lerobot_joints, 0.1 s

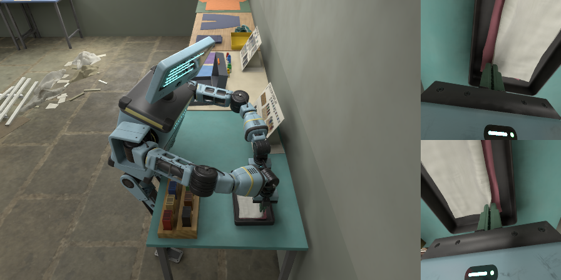R joints 112 20 -113 64 100 -71 -64, 604 -169 847, -2 -2 -100, 96 27 -3, 2. L joints 107 9 -104 70 90 -74 -12, 552 30 846, 0 0 -100, -96 -29 0, 3. Torso joints 441. Base. Camera 623 -1027 1975, -23 73 -64, 96 28 -2
{"right_j1.pos": 112.0, "right_j2.pos": 19.6, "right_j3.pos": -113.0, "right_j4.pos": 63.6, "right_j5.pos": 100.5, "right_j6.pos": -70.6, "right_j7.pos": -63.7, "right_grip.pos": 2, "left_j1.pos": 107.3, "left_j2.pos": 9.1, "left_j3.pos": -104.0, "left_j4.pos": 70.2, "left_j5.pos": 89.7, "left_j6.pos": -74.1, "left_j7.pos": -11.5, "left_grip.pos": 2, "t1.pos": 440.7, "forward.pos": 0.0, "left.pos": 0.0, "turn_left.pos": 0.0}

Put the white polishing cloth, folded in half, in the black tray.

{"right_j1.pos": 109.9, "right_j2.pos": 17.6, "right_j3.pos": -112.6, "right_j4.pos": 59.1, "right_j5.pos": 100.2, "right_j6.pos": -70.1, "right_j7.pos": -65.7, "right_grip.pos": 3, "left_j1.pos": 105.6, "left_j2.pos": 8.3, "left_j3.pos": -104.1, "left_j4.pos": 66.7, "left_j5.pos": 89.0, "left_j6.pos": -73.1, "left_j7.pos": -13.8, "left_grip.pos": 5, "t1.pos": 440.8, "forward.pos": -0.2, "left.pos": 0.1, "turn_left.pos": 0.0}
